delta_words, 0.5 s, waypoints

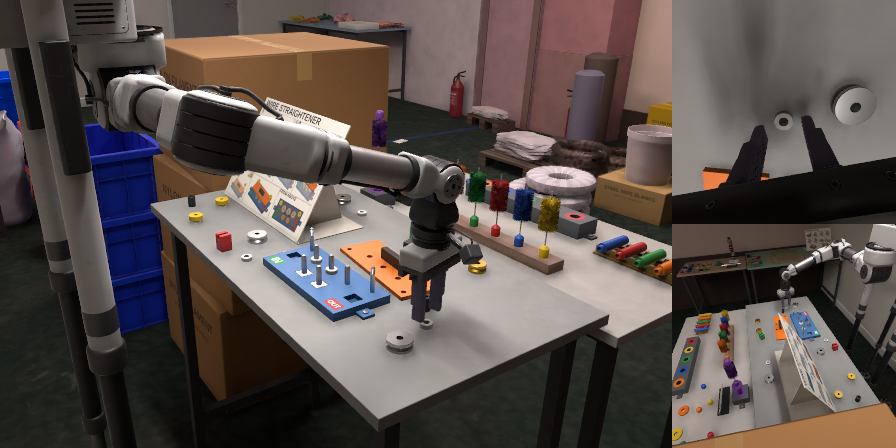R 150 515 890, -1 100 1, -67 0 -74, 39. Base. Camera 550, 0 38 93, 100 0 0

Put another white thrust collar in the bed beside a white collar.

R down 15 tipaway 0
